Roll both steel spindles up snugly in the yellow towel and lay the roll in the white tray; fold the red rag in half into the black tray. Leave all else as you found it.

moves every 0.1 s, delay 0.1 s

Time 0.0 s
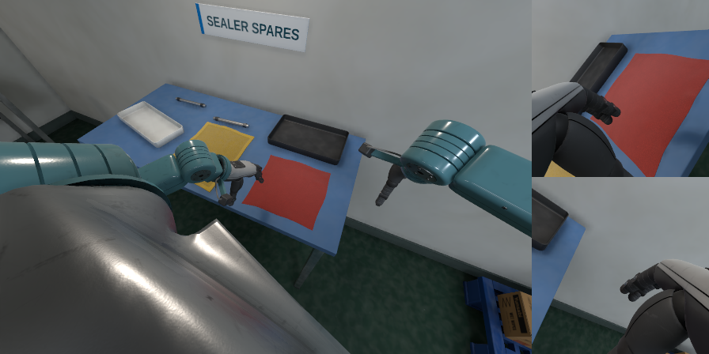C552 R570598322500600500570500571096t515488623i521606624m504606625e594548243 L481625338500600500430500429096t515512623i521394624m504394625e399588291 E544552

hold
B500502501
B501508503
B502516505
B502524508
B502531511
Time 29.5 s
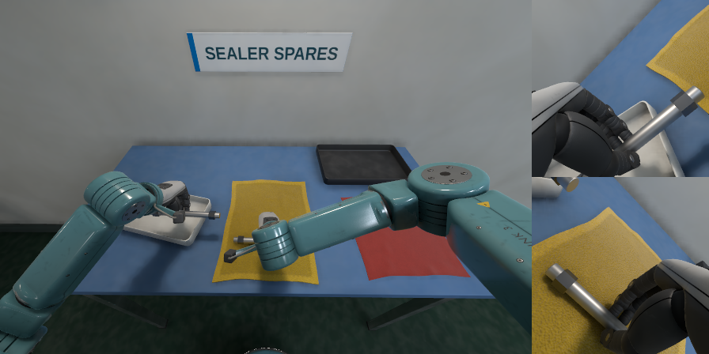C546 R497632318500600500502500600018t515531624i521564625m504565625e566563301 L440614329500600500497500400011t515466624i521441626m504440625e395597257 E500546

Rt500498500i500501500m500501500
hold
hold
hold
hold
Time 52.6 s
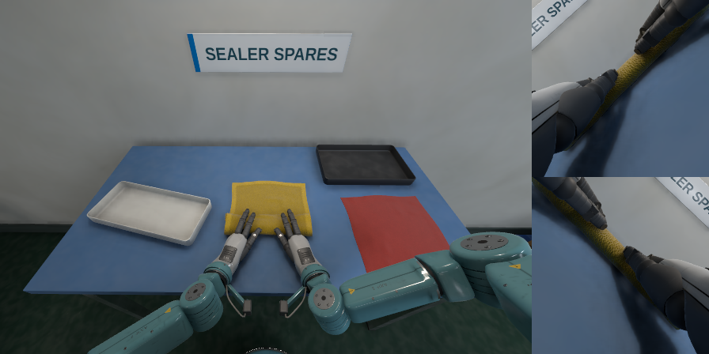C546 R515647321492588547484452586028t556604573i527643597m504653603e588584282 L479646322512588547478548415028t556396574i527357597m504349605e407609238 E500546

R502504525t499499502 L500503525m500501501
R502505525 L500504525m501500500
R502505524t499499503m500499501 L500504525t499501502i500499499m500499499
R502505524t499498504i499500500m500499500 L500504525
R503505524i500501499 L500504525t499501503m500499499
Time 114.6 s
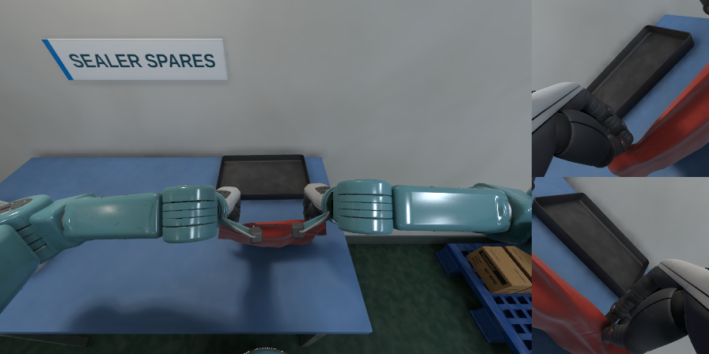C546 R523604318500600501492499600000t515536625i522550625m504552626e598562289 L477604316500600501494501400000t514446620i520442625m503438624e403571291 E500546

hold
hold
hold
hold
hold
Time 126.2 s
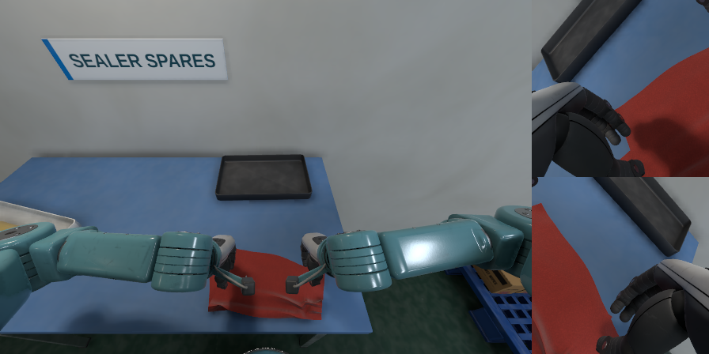C546 R522620295501598481494519598030t515524624i521570625m504569625e596571286 L474620294498598479493478403031t515476624i521431625m504430625e400579285 E500546

R505497511507500500500 L502496520509501500500e499493504
R502499505 L501498512
R501500502501500500500 L500499505502500500500
L500500501
hold
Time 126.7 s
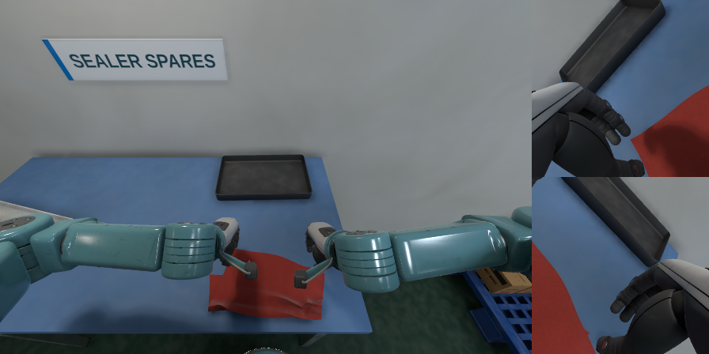C546 R525619301501600492494509599030t515524624i521570625m504569625e599569284 L475619304499600491492491401031t515476624i521431625m504430625e400576287 E500546

hold
R501502497499502500500t500504500i500496500m500495500 L501504501499502500500t500496500i500505500m500505500
R503505492497504500500 L502509502498505500500
R505510487495506500500t500504500i500496500m500495500 L503515503496508500500t500496500i500505500m500505500
R506513483494508500500t499500500i500499500m499500500 L504518504494510500500t500496500m500503500
R506515482494509500500t500507498i500495499m500498499 L504520504495509500500i500503500m500501500
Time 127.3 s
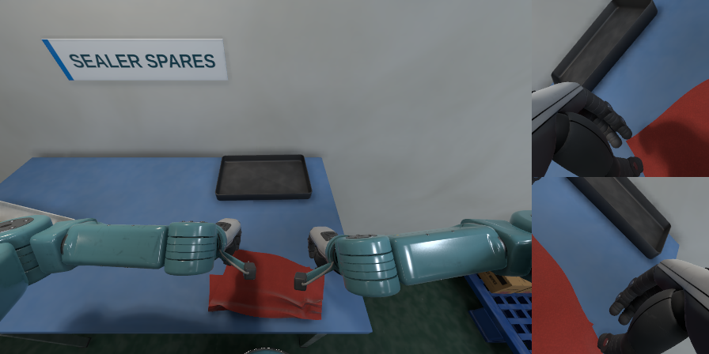C546 R526622297500599487501513599021t516528624i521566625m504564625e599572283 L476623305497599487483487402022t515472624i521436625m504435625e399577286 E500546

R506516483494509501500t500501500i500498500m500499500 L503519503497506500500t501490498i499508498m500504499
R504516488496506500500t500504499i500497499m500498499 L501516502t499500500i500501500m500501500
R503516494498503500500t501511497i500493498m500496499e501505496 L501511501t499501500i500498500
R501513498t500499500i500500501m500500501 L500507500t499504501
R500509500t500505499i500497500m500498500 Lm500499500
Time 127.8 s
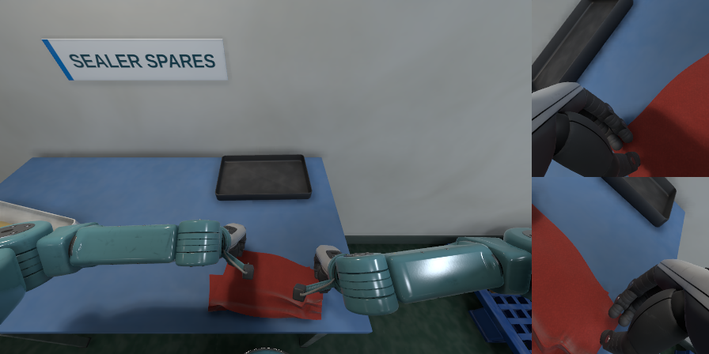C546 R528630290498598480512521597009t516536622i521559624m504561624e600576279 L477631306496599483476483404016t515469624i521438625m504438625e399579284 E500546

Rt499493502i500504501m500502501
R500501500
hold
Rt500498501
hold
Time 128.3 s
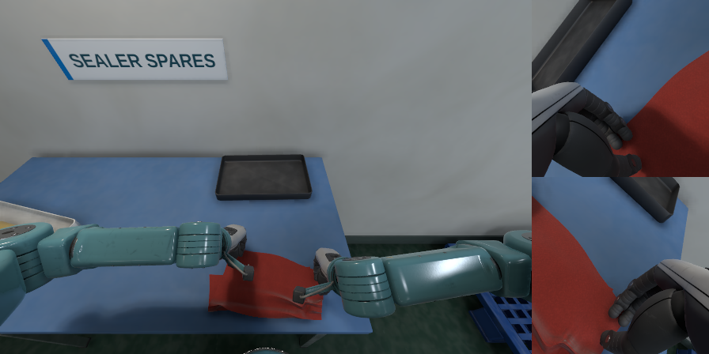C546 R528631290498598480512521597017t515531624i521563625m504563625e600577279 L477632306496599483476483404018t515470624i521437625m504437625e399579284 E500546

hold
R500501500 L500501500
R500502500 L500502500
L500502499
R499502501 L500502501
R499502505 L499502503
R499502510501499500500i500501501 L498502507500499500500
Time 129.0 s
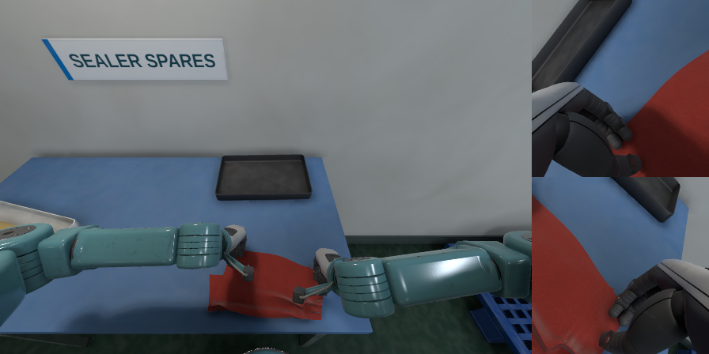C546 R528632291498598480512521597017t515530624i521562625m504562625e600577279 L477632306496599484476483404018t515470624i521438625m504437625e399579284 E500546

R498502515502498500500 L497502511501498500500i500498501
R498503518502498500500m500502501 L497502513502497500500
R499503519501498500500i501505502m500503501 L497502514502497500500i500496502m500498501
R499503520501497500500i501508502 L497503514501497500500i500495502
R499503521502497500500i501509502m500505502 L497503515501497500500i500493502m500497502
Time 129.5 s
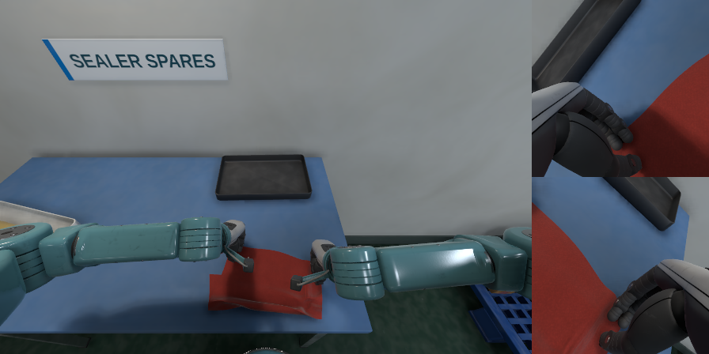C546 R527633298498598482508519598013t515530624i521557624m504560624e600575281 L476632312497599485480485403015t515470624i521441624m504439624e399579285 E500546

R499504520502498500500i501511503m500506503 L497503516501497500500i501491502m500496502
R499504520502498500500i501512503m500507503 L497503516501497500500i501490502m500495502
R499504521502498500500i501513503m500508503 L497503515502497500500i501489502
R499504522502498500500i501515503m500509503 L497503515i500489502m500494502
R499504522502498499500i501516503 L497503515501498500500i500489502
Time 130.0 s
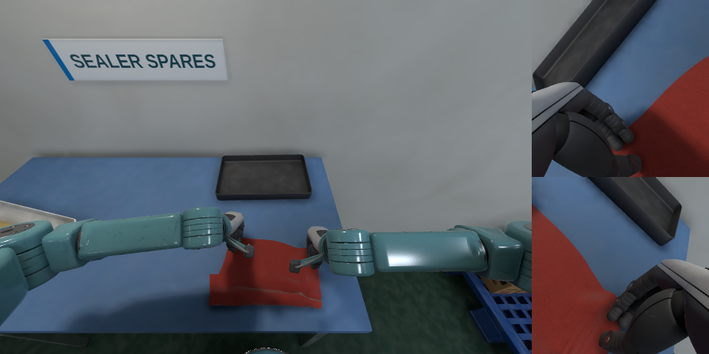C546 R527633307499599485504515599013t515530624i521557624m504560624e599574282 L475632318498599487484487402016t515470624i521440624m504439624e399578285 E500546

R499504521502498499500i501516503m500510503 L497503516501497500500i500489502m500494502
R499504521502498500500i500516503m500510503 L496503516501497500500m500494502
R499504522501498500500i500516503 L496503516501497500500i500490502
R499504522501498500500i500516503m500509503 L497504516501497500500m500494502
R500504522502498500500m499508503 L497504516502497501500i500491502
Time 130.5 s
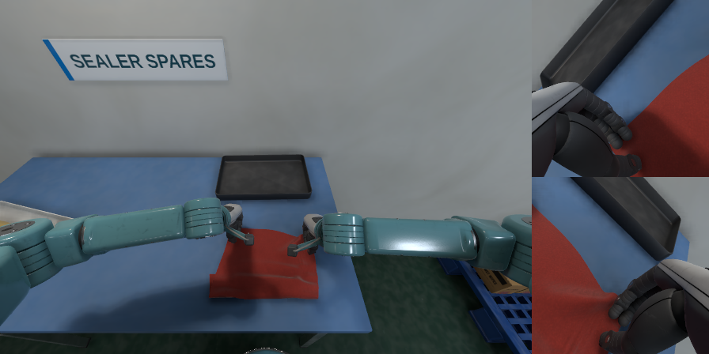C546 R526632317500599488500512599017t515530624i521562624m504563625e598573284 L474632324500599489487489401019t515470624i521436625m504437625e400578286 E500546

R500504521502498500500i501515503 L496503516502497501500m499495503
R500504521501498500500 L496503516501497500500i501491503
R499504521501498500500m500506503 L496503516501497500500
R499504522502497500500 L496503516501497500500i501493502
R499504522i501511502m500505502 L496504516501497500500
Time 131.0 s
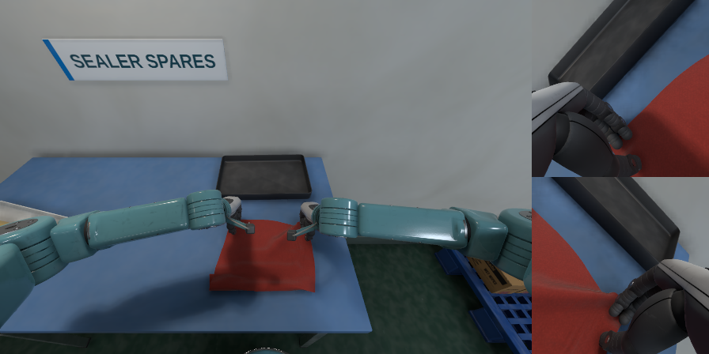C546 R525632326500600491496509599020t515530624i521565626m504566626e596572286 L473632331500600492492492401020t515470624i521436626m504436626e401578287 E500546

R499503522501498500500m500504502 L497503515501497501500m500496501
R499503521501498500500i501509502 L497503515501497501500i500493501
R500503520502498500500i501507501m500503501 L497503516501497500500i500494501
R500503518502498500500i501506501m500502501 L496503514501498500500
R499503515501498500500i501505501m500502500 L497503511501498500500i500495500m500497500
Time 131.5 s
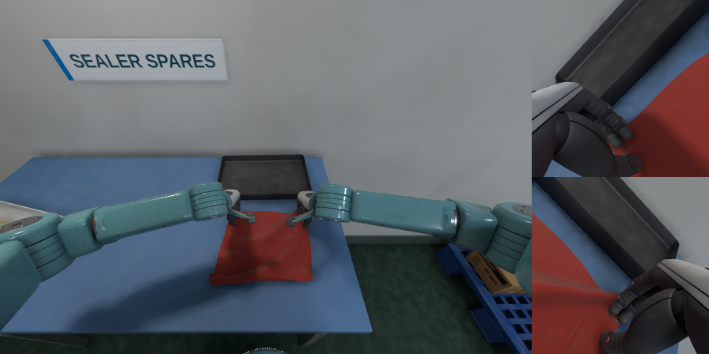C546 R524632337500600494491506599022t515530624i521568627m504566627e594571288 L472632339501600494497494400020t515470624i521435626m504435626e403577288 E500546

R499503510i501504501m500501500 L498503507m500498500
L499502504i500496500
Ri500505500m499500500
Ri500505500 L499502502i500497501m500499501
Li500498500
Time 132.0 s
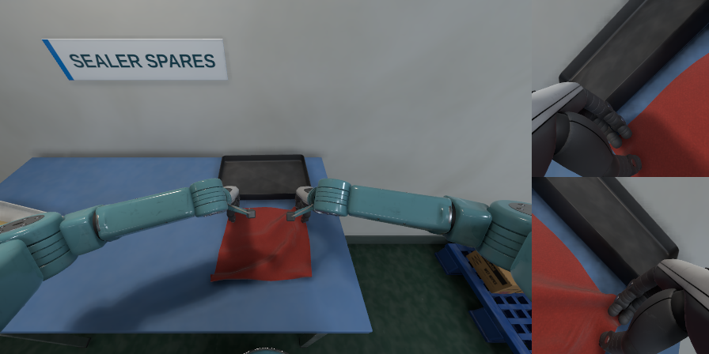C546 R524632340500600495490505599020t515530624i522565626m504565626e593571288 L471632341501600495498495400021t515470624i521434626m504435626e403577288 E500546

Ri500504501m500499500
R501502501i500503501 L500500501i500499500m500499500
Ri500502501 L500500500m499499500
R501502501 Li500500501m499500500
Li500503500m500501500
Rt500499500i500504500m501501500 Lt500502500i500500499m501499500
R501502500500501500500t500493500i500510500m501508500 Lt500508500i500494499m501493499
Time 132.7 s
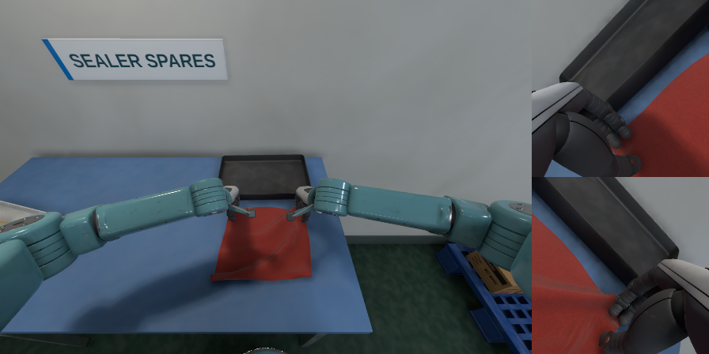C546 R524632340500600495489505599019t515530624i521565626m504564626e593571288 L471632341501600495498495400020t515470624i521435626m504435626e403577288 E500546

R502502500500502499500t500491500i500514499m501512499 Lt500509500i500492500m500492500
R503500500500504499500i500514499m500512499 L500500501
R504498499500505500500i500511500m500509500 L499498501m500497500
R503491497500504500500m500503500 L500492499
R501485495i500496501m500498501 L500485496
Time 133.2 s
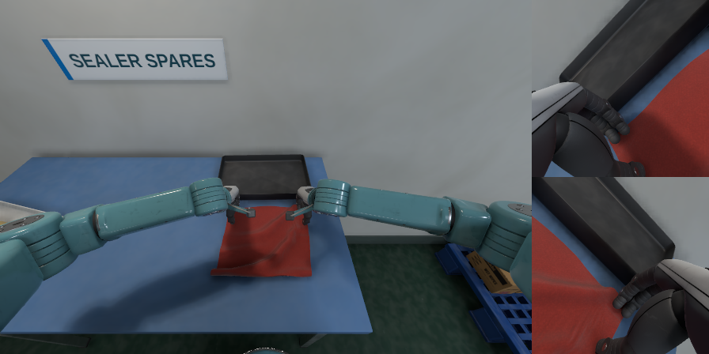C546 R525632339500600495494505600041t515522624i521579625m505576625e593571288 L471632341501600495498495400036t515479624i521428626m504428625e403577288 E500546

R497484488i500493500m500496500 L501484488501500500500
R493487480501499500500 L503487480502501500500
R490491474502498500500 L504492472502501501500
R489495470502498500500 L504495467502502501500
R488496469502499500500i500499500e498504499 L504496466e495503495
